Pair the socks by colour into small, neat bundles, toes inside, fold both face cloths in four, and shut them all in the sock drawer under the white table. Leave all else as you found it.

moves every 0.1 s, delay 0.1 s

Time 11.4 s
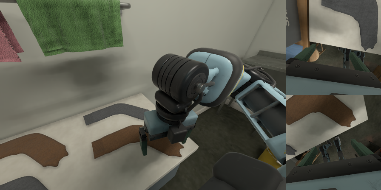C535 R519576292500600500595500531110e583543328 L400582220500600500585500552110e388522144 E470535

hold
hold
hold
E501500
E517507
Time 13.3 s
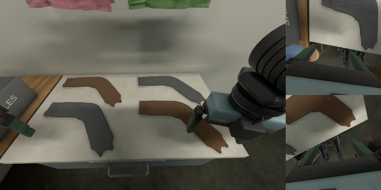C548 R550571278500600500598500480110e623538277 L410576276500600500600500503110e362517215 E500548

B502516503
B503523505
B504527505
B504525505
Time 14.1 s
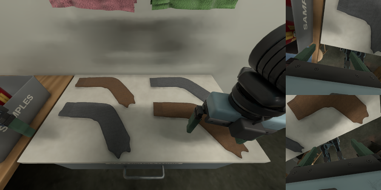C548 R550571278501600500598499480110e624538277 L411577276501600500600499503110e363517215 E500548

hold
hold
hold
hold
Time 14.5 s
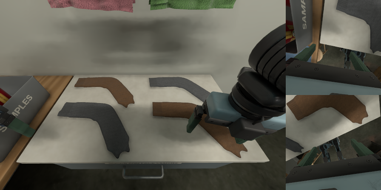C548 R550571278500600500598500480110e623538277 L410577276500600500600500503110e362517215 E500548

hold
R497501503500501500500 L501501504
R492503507500502500494e494495505 L501503510501500500494
R486505513500504500500 L501506517502500500500
R482506517500506500492 L502507522502501500488
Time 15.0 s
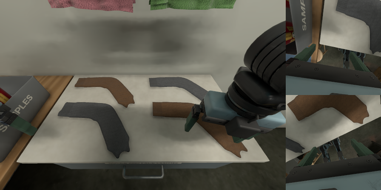C547 R548572280500600500598500478106e622537278 L411577278500600501600500503110e363515217 E500548

R477509521500507500500 L503509529503501500500
R474510524500507500494 L504511533504501500494
R473511524500508500500 L503511534504501500500
R473511524500508501494 L502510535504501500495
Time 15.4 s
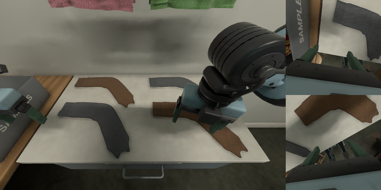C548 R538575288501600500595499469092e613538285 L411581289500600505600500502092e367508226 E500548

R473511524501508501500 L502510535504501500500
R473511524501508500494 L502511535504501499494
R473511523500508500500 L501511535504501499500
R472512523500508500495e474502511 L501510535504501500494
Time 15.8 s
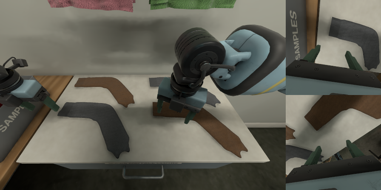C548 R526580298501600500590499457080e601540292 L412586304500600510600500500081e372504238 E500548

R473512523500508501500 L501510535504501500500
R474512523501508501494 L501510535504501500494
R473512523501508500500 L501510535504501500500
R473512523501508500494 L500510535504500500494
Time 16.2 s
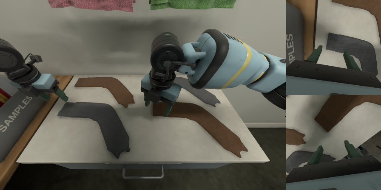C548 R514585308500600499584500446069e589542296 L412590320500599515600500499069e378504250 E500548

R473512523500508500500 L499510535503499500500
R472512522500509501493 L500510536503499500494
R472512522501509501500 L499510537503499500500
R473513522501508500494 L498509536503498499494
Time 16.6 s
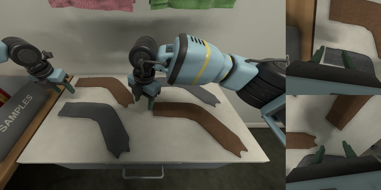C548 R502590318500600499577499436056e576544298 L411595335500598519600501499057e384508261 E500548

R473514522500508500500 L497510537504498499500e509521520
R473514521500508500494 L497510536504498500494e508526520
R474515520501508500500 L497511535503498500500e510526519
R475517519501507500497 L498512535503499500496e513526519
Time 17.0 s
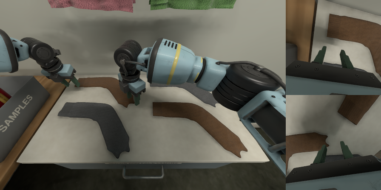C548 R490596327500600499568499427044e561546298 L409599351500597523600500502045e389516270 E500548

R479518516500505500500 L498513531502499500500e515526519
R483517513 L499512525e517520517
R489514509501500501500 L499509518
R493509506 L500505512
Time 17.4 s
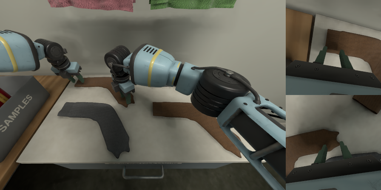C548 R481604334501600499562499422041e547549295 L408605364499597525600500504041e395527279 E500548

R497505503 L499504505
R499501501 L500501502
hold
hold
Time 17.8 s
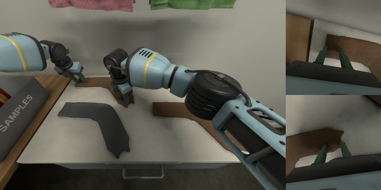C548 R479606336500600500563500422041e544550294 L408607368499597526600500504041e398529281 E500548

L501498494
L502496487499500500500
L503494478498500500500
L505493470497500500500
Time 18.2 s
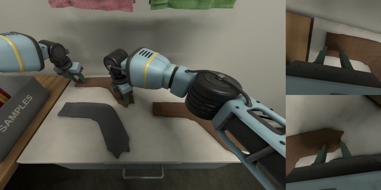C548 R479606336500600500563500422041e544550294 L408606365499597525600500504041e396527279 E500548

L507491462497500500500
L509490456496500500500
L509489453496500500500
L509489454496501500500
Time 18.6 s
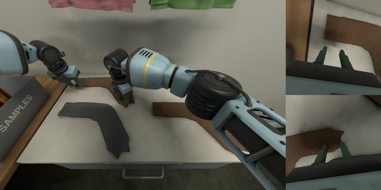C548 R479606336500600500563500422041e544550294 L412602349499598521600500504041e388519271 E500548

L509489454495501500500
L508488454494500500500
L508488454495500500500
L509488454495500500500
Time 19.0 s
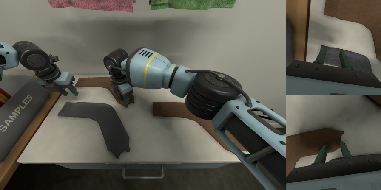C548 R479606336500600500563500422041e544550294 L417597330500599515600500503041e380513260 E500548

L509488454494500500500
L509488454494500500500e486499478
L509488454495500500500
L509487455495500500500
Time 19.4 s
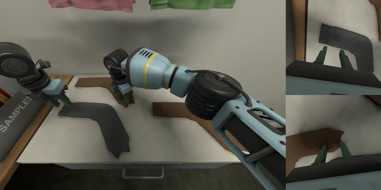C548 R479606336500600500563500422041e544550294 L421591310500600509600500503041e375511250 E500548

L508489460495500500500
R500500500 L507491466495500500500
L504493475
L503495483498500500500
